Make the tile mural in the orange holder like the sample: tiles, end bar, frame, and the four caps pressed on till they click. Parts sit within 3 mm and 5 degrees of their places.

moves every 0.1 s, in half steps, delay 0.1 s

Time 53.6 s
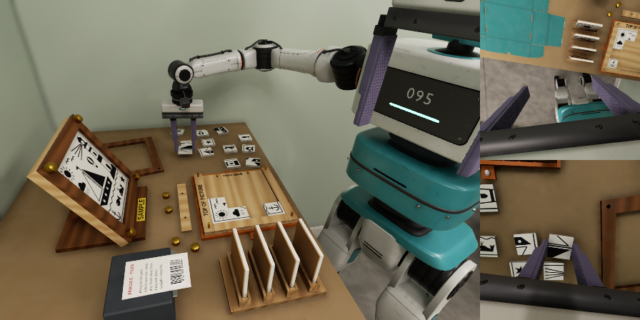C533 R459626465500600500401500489047e526552499 L552542327500600500451500587128e614489287

R549460426499496502500
R554478418e496492501
R555492414499498502500
R555498414499496502500
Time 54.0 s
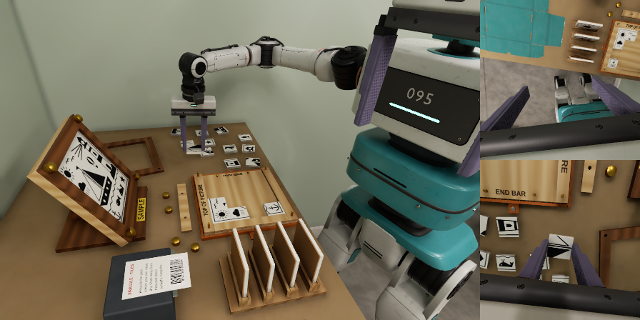C533 R470618449497600500401497486047e527550500 L552542327500600500451500587128e614489287

R557502415498496500500
R556502413498496500500
R556500413499496502500
R555500414499496502500
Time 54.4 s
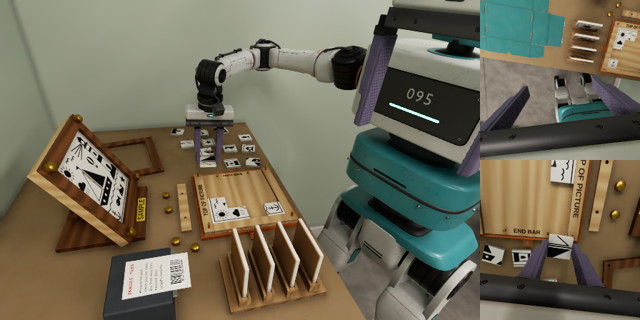C533 R482618430495600499401495484047e522553496 L552542327500600500451500587128e614489287

R555500416499496502500
R555502414499496502500
R554506418500496502500
R544514431500496502500
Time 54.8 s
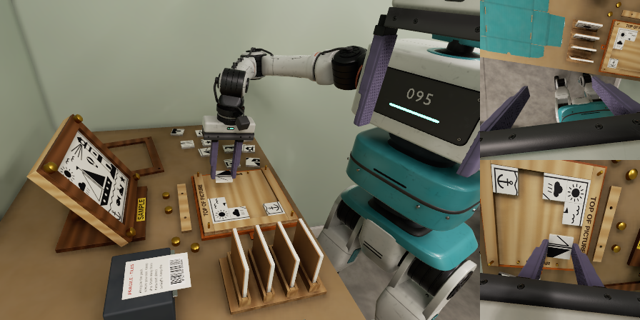C533 R494618411492600498402492481047e514558486 L552542327500600500451500587128e614489287

R532520448499496502500
R520516472
hold
hold
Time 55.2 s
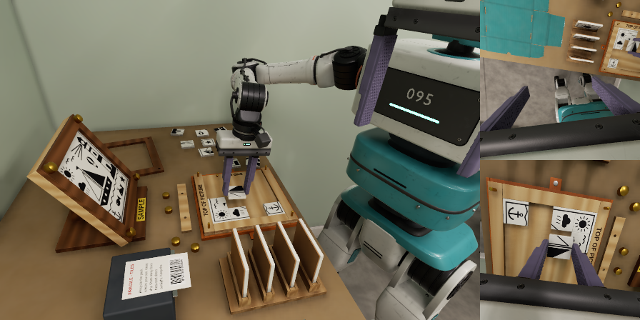C533 R502621400490600498403490478047e509563476 L552542327500600500451500587128e614489287

hold
R498514500498500500504
R500530500
R500530500
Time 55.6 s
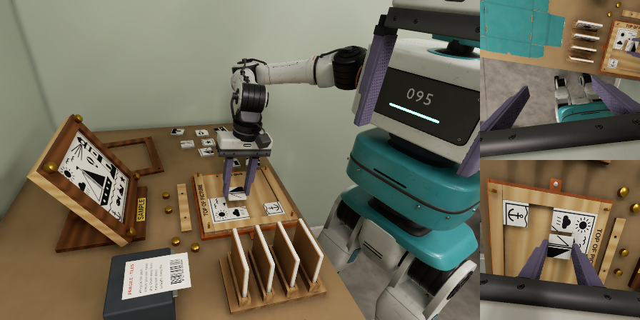C533 R502623400491600498403490478047e509564476 L552542327500600500451500587128e614489287

R500522500
R501514496
R501508496
R501502498500502500500
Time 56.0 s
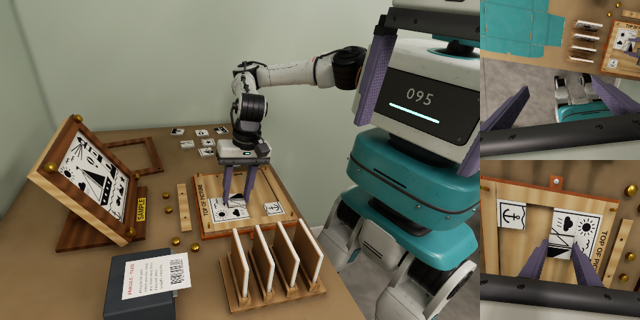C533 R502628400490600497403490478047e510566476 L552542327500600500451500587128e614489287

R500500498500502500510
R500500498500500500506
hold
hold
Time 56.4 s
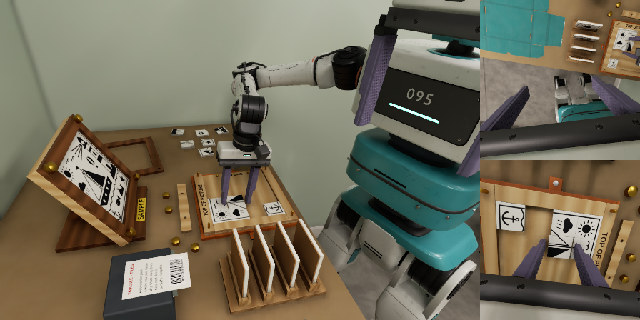C533 R502628399490600497403490479057e510566476 L552542327500600500451500587128e614489287

hold
hold
hold
R496500499
R491500496
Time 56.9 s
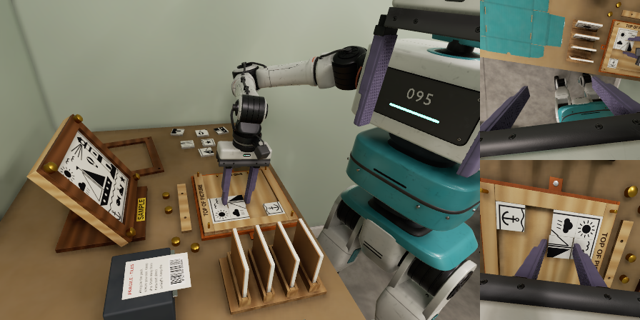C533 R502628399490600497403490479053e510566476 L552542327500600500451500587128e614489287

hold
hold
hold
R500484502
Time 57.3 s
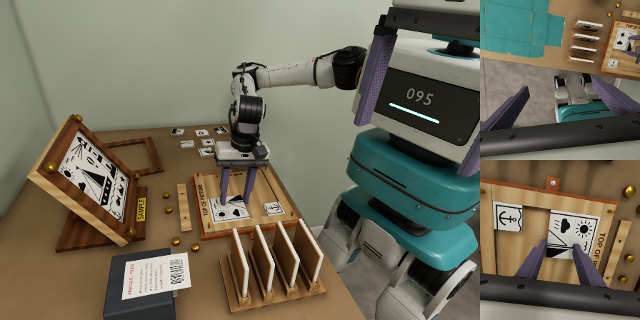C533 R501628399491600497403490479053e510566475 L552542327500600500451500587128e614489287

R500468508500500500506e498478509
R492464535500498498500
R480470567501496498500
R471482588501496498500
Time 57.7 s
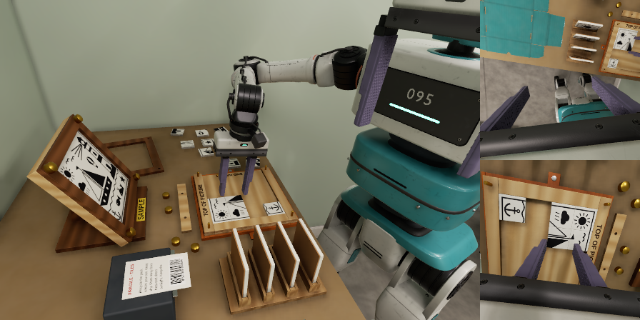C533 R499622404491600497403491478053e510562479 L552542327500600500451500587128e614489287

R465494600501496496500
R464500604501496496500
R464500604503496495500
R464500604503496497500
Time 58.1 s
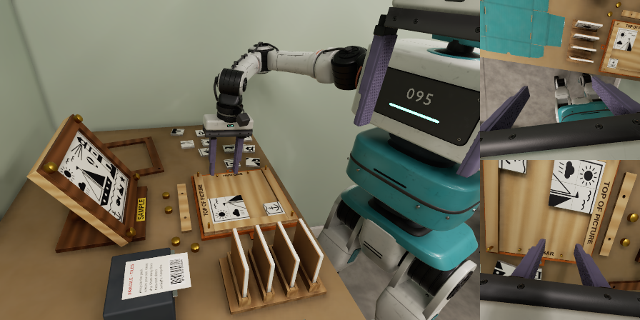C533 R492621426494600498403494475059e522554495 L552542327500600500451500587128e614489287

R464500604501496498500
R464500604501494498500
R464500602501494496500
R464502602503496495500
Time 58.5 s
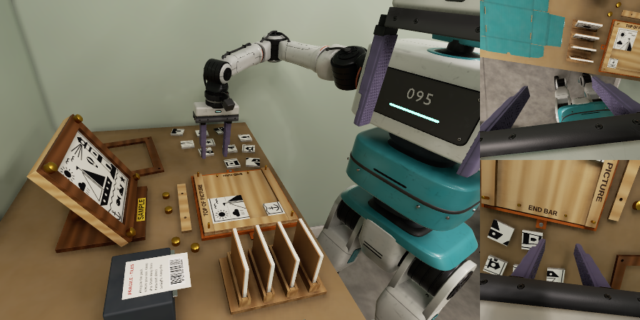C533 R484621448497600499404496471059e534546505 L552542327500600500451500587128e614489287

R465506600503496497500
R472516584501496498500
R481524563501496498500
R488518534
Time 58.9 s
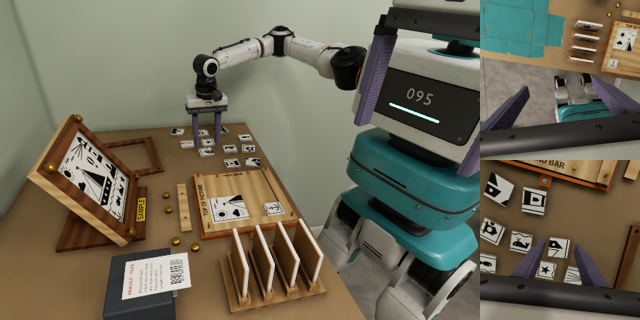C533 R477623468500600499405500468059e539542509 L552542327500600500451500587128e614489287

hold
R500500500
hold
R500502500
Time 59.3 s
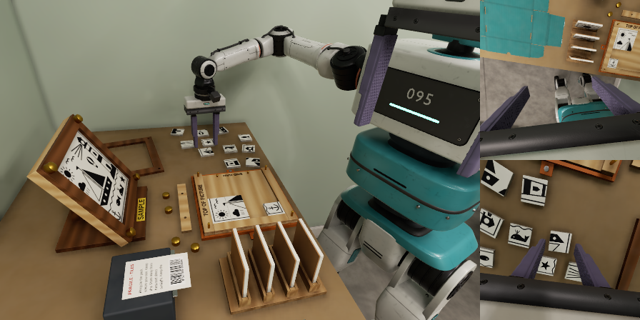C533 R476624471500600500405500468059e539542509 L552542327500600500451500587128e614489287

R500516500
R502528500
R500530498
R500526498
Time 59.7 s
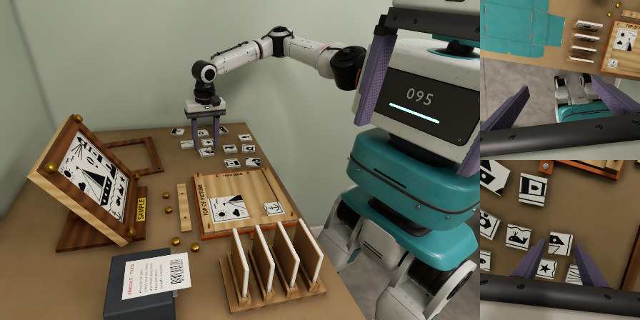C533 R476628471500600500405500468059e539543509 L552542327500600500451500587128e614489287

R500518500
R500510502
R500504500
hold
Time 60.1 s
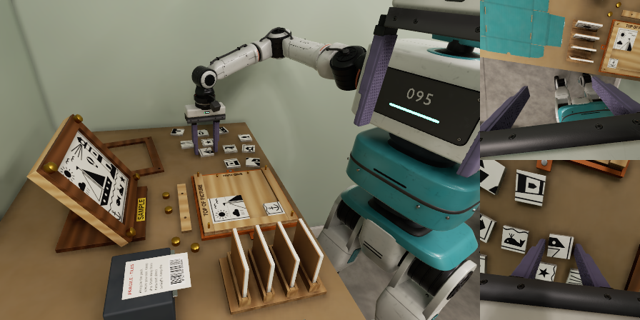C533 R476632471500600500405500468059e538544508 L552542327500600500451500587128e614489287

R500500498500500500460
R500500500500500500460
R500498500500500500460
hold
R500500500500500500490
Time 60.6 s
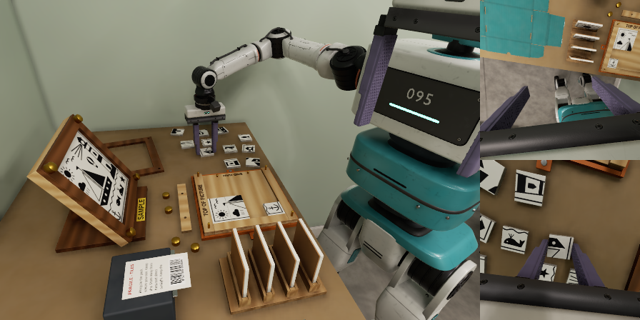C533 R476632471500600500405500468047e538544508 L552542327500600500451500587128e614489287

R500500500500500500490
R500498500500500500490
R500484500
R501470498500498500500
R512462481500484498500
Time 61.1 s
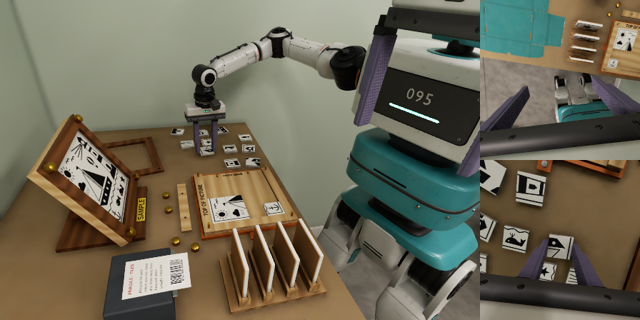C533 R476630470500600500405500468047e538543508 L552542327500600500451500587128e614489287

R519460460499472496500
R526458446499466496500
R528458439497466497500
R531468436497466495500
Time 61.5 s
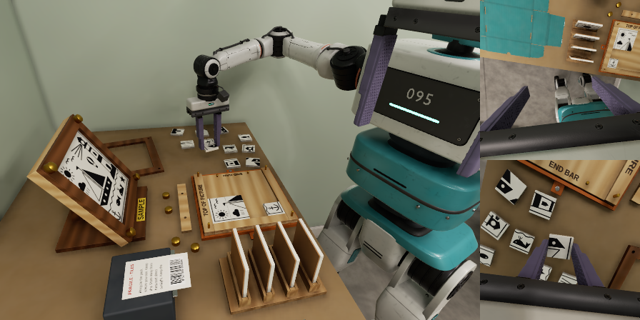C533 R481621461502600500414501449047e538543508 L552542327500600500451500587128e614489287

R534482431497466495500
R535492427497466495500
R535498427497466495500
R535500427495466497500
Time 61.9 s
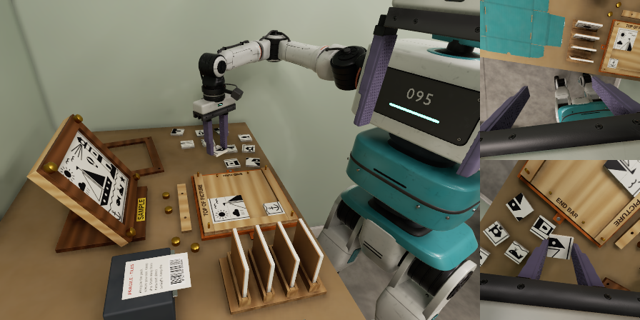C533 R488617446506600499431503428047e534546505 L552542327500600500451500587128e614489287

R535500427495466497500
R535500427495466495500e461518469
R535500427495466495500
R535500427495466497500
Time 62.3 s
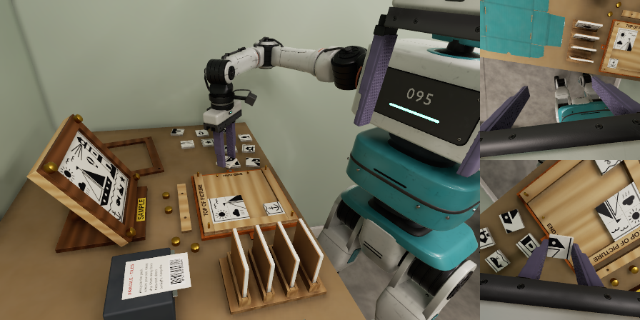C533 R496617430509600497452502412047e526551500 L552542327500600500451500587128e614489287

R537500427495466497500
R535500427493466498500
R533500428493466498500
R535500427493466498500
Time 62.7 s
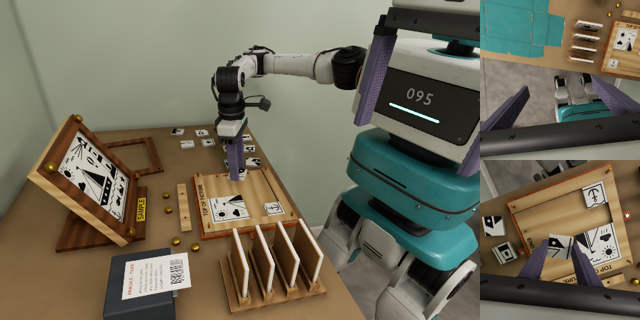C533 R504617414512599496476499403047e517556490 L552542327500600500451500587128e614489287

R535500427493466498500
R535504427493466496500
R534508431493466496500
R529514443493468498500e479516452
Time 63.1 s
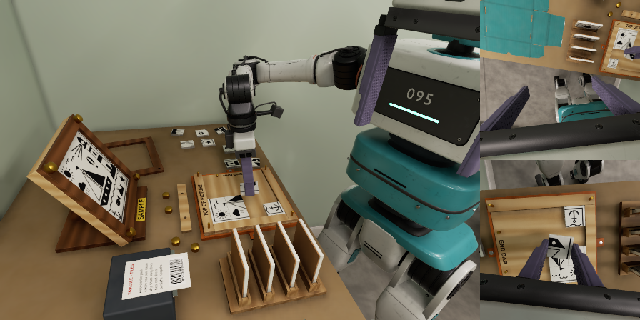C533 R512618398515599495502495400047e510562477 L552542327500600500451500587128e614489287

R522518457491470498500e487508466
R511512477494480500500e494504485
R502504491e499504494
hold
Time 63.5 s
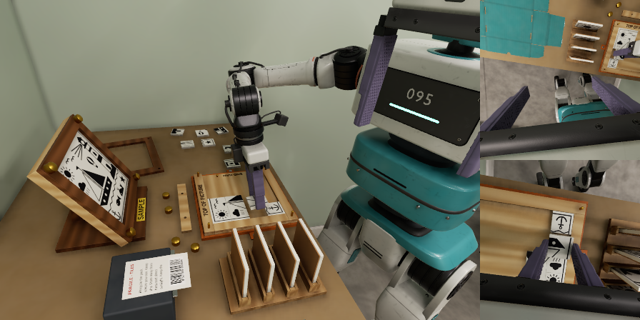C533 R516620391517598494521490403047e506564469 L552542327500600500451500587128e614489287

hold
R500516502502502500504
R500530502
R500530502
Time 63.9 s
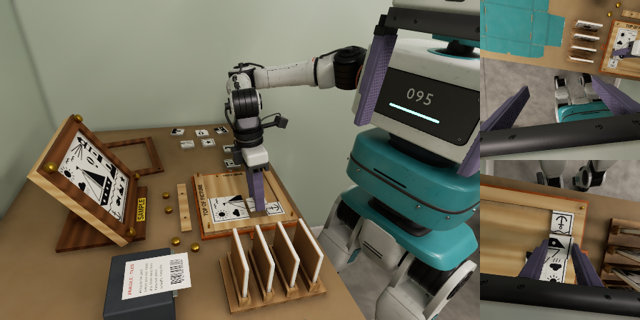C533 R516623391517598494520491402047e507565469 L552542327500600500451500587128e614489287

R498524500
R496514501
R496506499
R498504499498500507500
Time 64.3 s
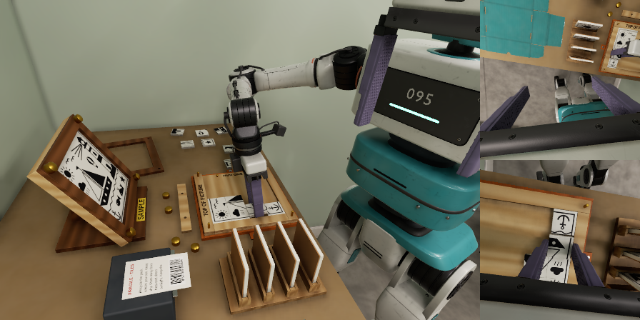C533 R515627391517598494520491402047e507567469 L552542327500600500451500587128e614489287

R498506499496500517500
R498506500495500522500
R498504500497500519500
R498502500497500511500
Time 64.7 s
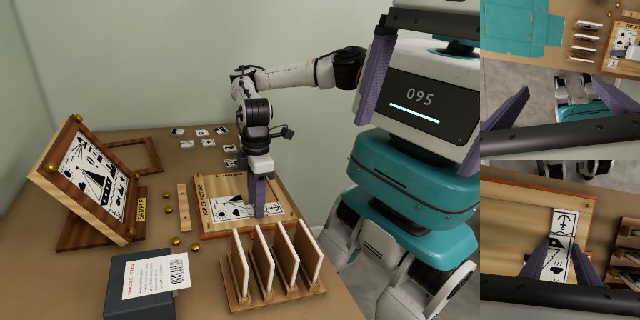C533 R515628391505600492521491403047e508567471 L552542327500600500451500587128e614489287

R500500498499500502510
R500498498500500500506
hold
hold
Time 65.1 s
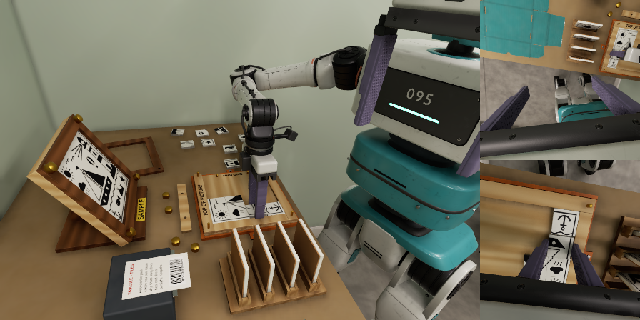C533 R515628391502600491521491403050e508567471 L552542327500600500451500587128e614489287

R500500500
R501502496
R500502492
R500500492
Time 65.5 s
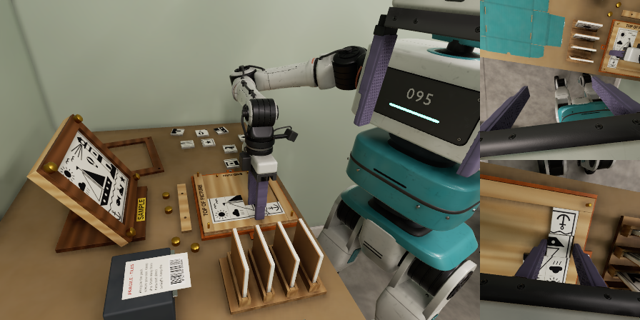C533 R515628390502600491521491403053e508567471 L552542327500600500451500587128e614489287

hold
hold
R500484502
R501468510500502500506
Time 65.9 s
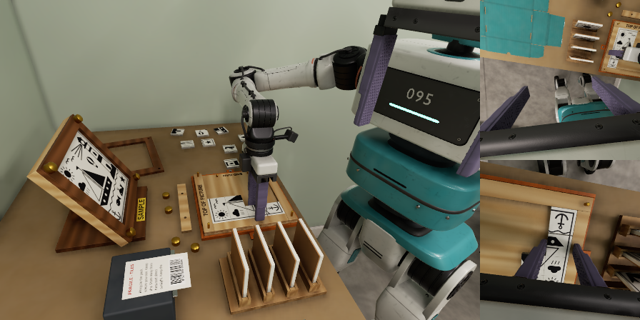C533 R515628389502600491521491403053e508568470 L552542327500600500451500587128e614489287

R494464541506514500500
R486470574511526503500
R479482596512530505500
R478494607514530505500
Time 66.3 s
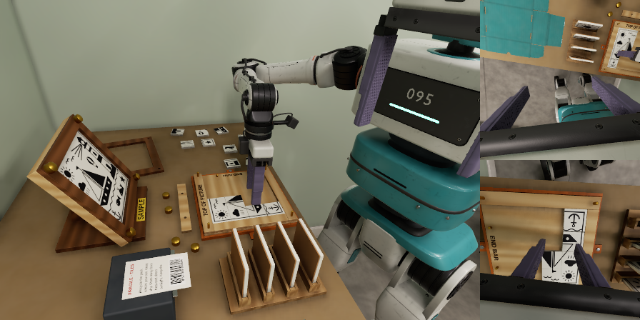C533 R513621400500600496508496400059e509563476 L552542327500600500451500587128e614489287

R477500611514532505500
R477500611512532505500
R477500611512530507500
R477500611512530507500
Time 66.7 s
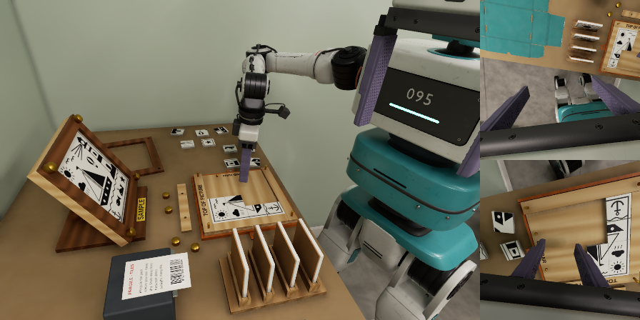C533 R508621425496600505484504401059e520555494 L552542327500600500451500587128e614489287

R477500611513530509500
R477498611511530510500
R478500609511530510500
R476500609511532512500
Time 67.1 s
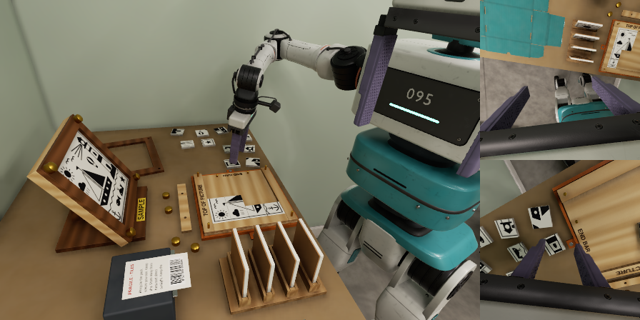C533 R502620449491599515462510408059e536545507 L552542327500600500451500587128e614489287

R477500611509532512500e564462525
R477498611509530512500e566466525
R477498611510528514500
R477498611510528514500
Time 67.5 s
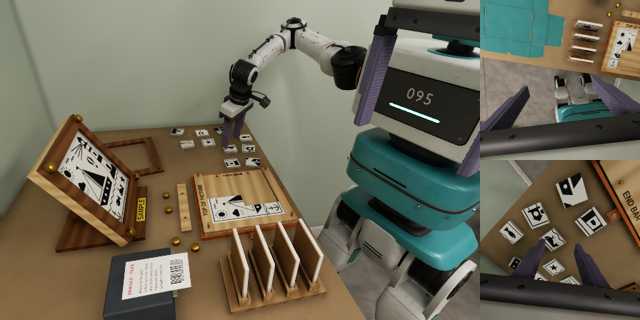C533 R497620474487596524440512421059e550536513 L552542327500600500451500587128e614489287

R476498609508530515500
R476500609508530516500
R476500609508528516500e532490504
R478502607508528516500
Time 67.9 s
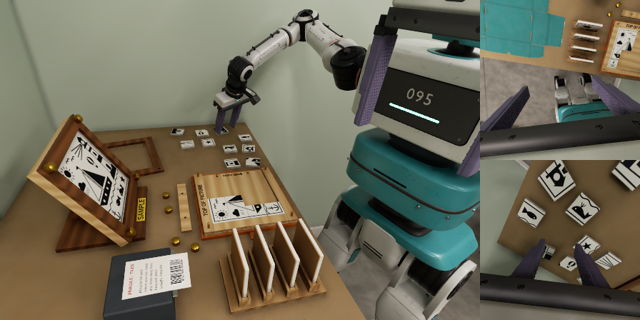C533 R492620498483593533423508437059e560530515 L552542327500600500451500587128e614489287

R481510589507528519500
R486518567506526517500
R493514537505516511500
R497506511
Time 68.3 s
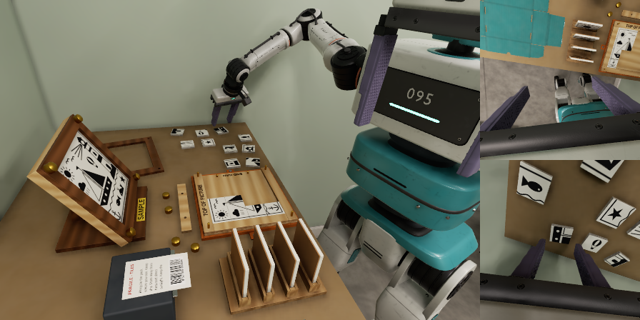C533 R488623516479589541412501453059e564529515 L552542327500600500451500587128e614489287

hold
hold
hold
hold
R500516498
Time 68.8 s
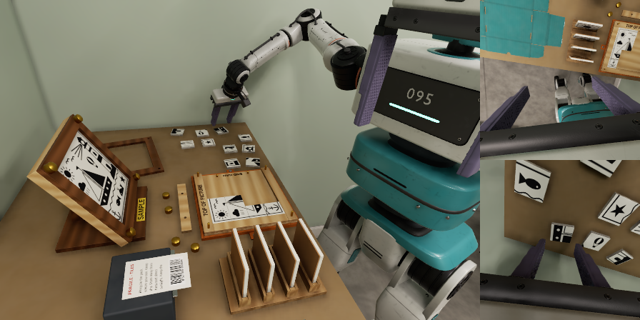C533 R488623516478588542411500454059e563529515 L552542327500600500451500587128e614489287

R501530498
R502532500
R500526500
R500518500
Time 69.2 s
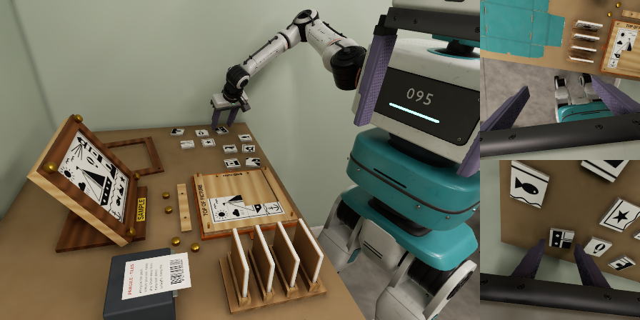C533 R488628516478588542411500454059e561530515 L552542327500600500451500587128e614489287

R500508500
R500504500
hold
hold
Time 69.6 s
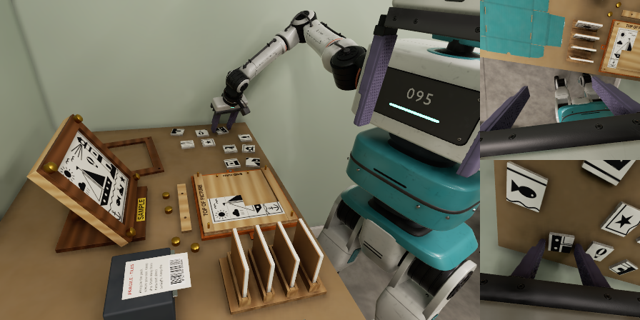C533 R488631516478588542411500454059e560530515 L552542327500600500451500587128e614489287

R500498500500500500460
R500498500500500500460
R500500500500500500460
R500500500500500500460
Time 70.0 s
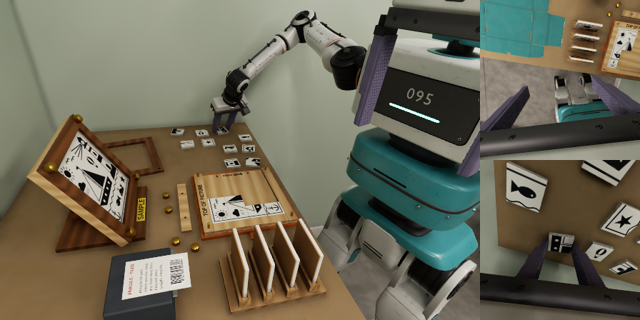C533 R488631516478588542411500454047e560530515 L552542327500600500451500587128e614489287

R500498500500500500490
R500484500500500500490
R501470496500500500490
R505458472500502500500e513502503
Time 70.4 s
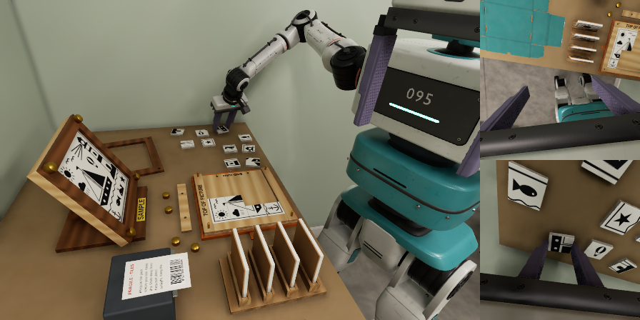C533 R488628516478588542411500454047e560530515 L552542327500600500451500587128e614489287

R513452445500506502500
R516452424499508502500
R519462413498506500500
R521478404498506500500
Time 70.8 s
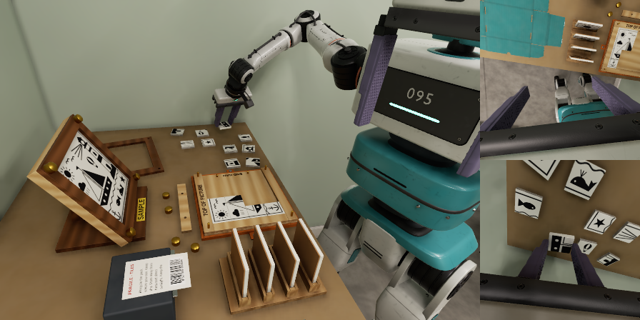C533 R491618503479588542409498458047e562530515 L552542327500600500451500587128e614489287

R521494402500506502500
R522500400500506502500
R522502400499506502500
R522502400498506500500
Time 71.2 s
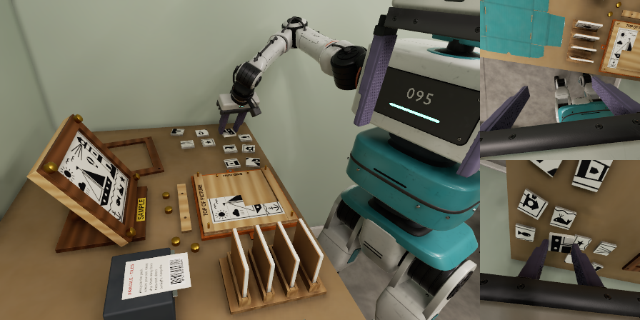C533 R496616481479588543408497462047e551535513 L552542327500600500451500587128e614489287

R522500400498506500500
R522500400499508502500
R522502400499508502500
R520502400498506500500e412556423
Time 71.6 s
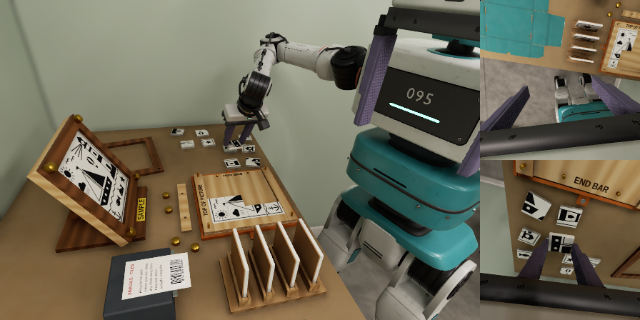C533 R501617459480588543406495467047e532547505 L552542327500600500451500587128e614489287

R521502402498506500500e414524414
R521500402500506502500e415500400
R521498402500506502500e423488390
R522500400498506500500e435484391
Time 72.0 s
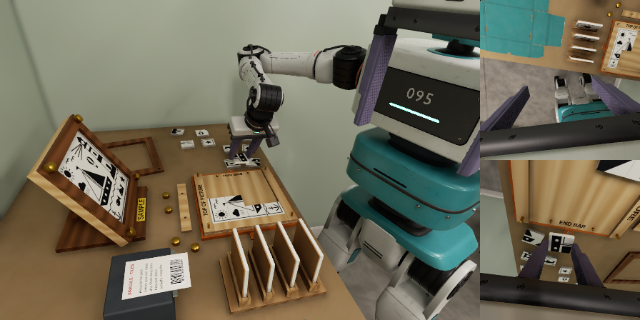C533 R506617437481588544405494471047e513554485 L552541327500600500451500587128e614489287

R523500397496506501500e447478388
R523502397497506503500e457470381
R522506401499506502500e468458380
R520514417498506500500e483458399
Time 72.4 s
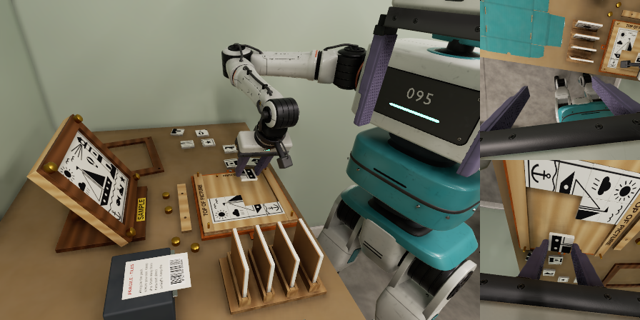C533 R511617415481588544403492475047e501549459 L552541327500600500451500587128e614489287

R515520436498506500500e492468421
R508516465e499482455
R503508487
R500500498498500500500
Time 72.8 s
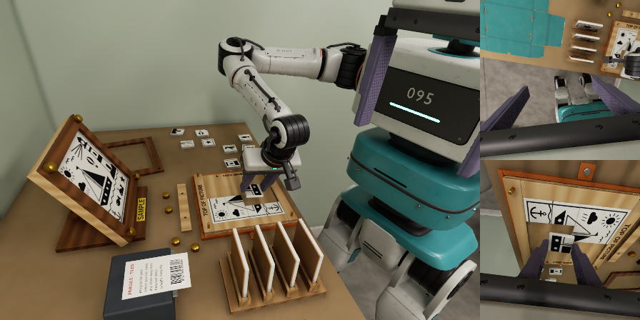C533 R513620404482588545403491479047e499542441 L552542327500600500451500587128e614489287

hold
R500502500500500500504
R500514500e500498494
R500528498e499492490
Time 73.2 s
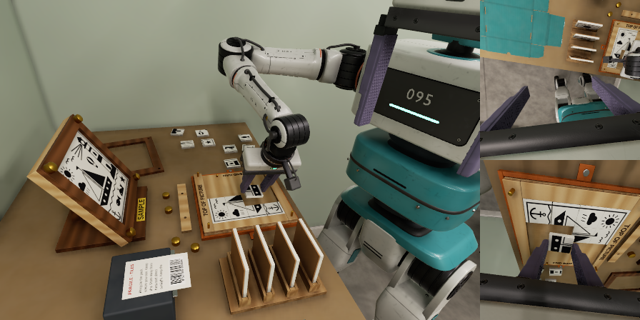C533 R513621403482588544403491479047e499542441 L552542327500600500451500587128e614489287

R500528498e499496490
R500524498e500504492
R501516498
R501508496
